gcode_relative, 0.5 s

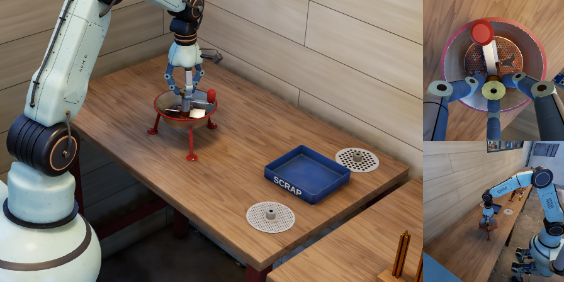R 460 97 155, 0 -1 -100, -100 2 0, 26, tips 0 -21 146, 19 10 147, -18 11 147. Base. Camera -658 -1165 1102, 58 60 -55, 73 -68 2

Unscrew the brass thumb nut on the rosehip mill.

G91 G1 X-0.7 Y0.7 Z-0.5 A0.0 B-0.5 C-43.4 S42.2
M100 (thumb) 0.0 -12.9 1.5
M100 (index) 13.4 7.5 1.8
M100 (middle) -13.5 7.4 1.6
